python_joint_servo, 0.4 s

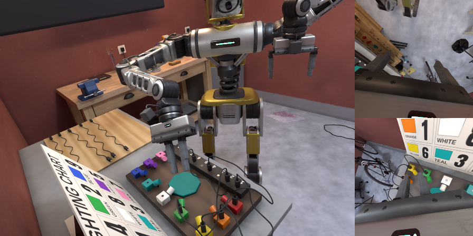R joints 84 29 -86 78 -120 54 63, 652 -98 169, 63 22 -75, 0 -96 -29, 22. L joints -12 127 34 140 -53 73 -120, 262 219 260, 0 0 -100, 0 100 0, 110. Torso joints 464. Base. Camera 1038 44 524, -84 -27 -47, -23 96 -15
right.servo_j([1.459, 0.508, -1.506, 1.370, -2.086, 0.945, 1.101])
right.gripper.move(0.022)
left.servo_j([-0.216, 2.224, 0.595, 2.439, -0.920, 1.279, -2.102])
left.gripper.move(0.110)
torso.move(0.464)
base.move(0.000, 0.000, 0.000)

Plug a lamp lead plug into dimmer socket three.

right.servo_j([1.393, 0.849, -1.413, 1.653, -1.895, 0.988, 1.437])
right.gripper.move(0.030)
left.servo_j([-0.217, 2.225, 0.594, 2.441, -0.922, 1.277, -2.100])
